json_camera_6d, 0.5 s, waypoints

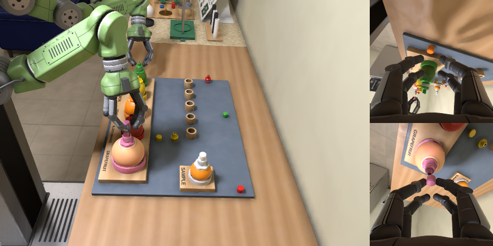R -147 4 833, 12 91 40, 85 -30 43, 15, tips 18 -15 146, 18 15 146, -18 11 145, -18 -11 145. L -186 -247 1288, 1 100 7, 94 -3 33, 30, tips 18 23 147, 18 -23 146, -18 -23 147, -18 23 147. Base. Camera 1604, 6 -76 -65
{"right": {"position": [-0.147, 0.004, 0.833], "rotation": [-0.509, -0.288, 0.811, 0.852, -0.305, 0.426], "gripper": 0.015, "thumb": [0.018, -0.015, 0.146], "index": [0.018, 0.015, 0.146], "middle": [-0.018, 0.011, 0.145], "ring": [-0.018, -0.011, 0.145]}, "left": {"position": [-0.186, -0.247, 1.288], "rotation": [-0.332, -0.060, 0.941, 0.943, -0.034, 0.331], "gripper": 0.030, "thumb": [0.018, 0.023, 0.147], "index": [0.018, -0.023, 0.146], "middle": [-0.018, -0.023, 0.147], "ring": [-0.018, 0.023, 0.147]}, "base": [0.000, 0.000, 0.000]}

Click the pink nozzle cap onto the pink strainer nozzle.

{"right": {"position": [-0.148, 0.004, 0.832], "rotation": [-0.509, -0.288, 0.811, 0.852, -0.304, 0.427], "gripper": 0.000, "thumb": [0.018, -0.012, 0.145], "index": [0.018, 0.011, 0.145], "middle": [-0.018, 0.011, 0.145], "ring": [-0.018, -0.011, 0.145]}, "left": {"position": [-0.195, -0.241, 1.293], "rotation": [-0.128, -0.104, 0.986, 0.992, -0.024, 0.126], "gripper": 0.030, "thumb": [0.018, 0.022, 0.147], "index": [0.018, -0.023, 0.146], "middle": [-0.018, -0.022, 0.147], "ring": [-0.018, 0.022, 0.147]}, "base": [0.000, 0.000, 0.000]}
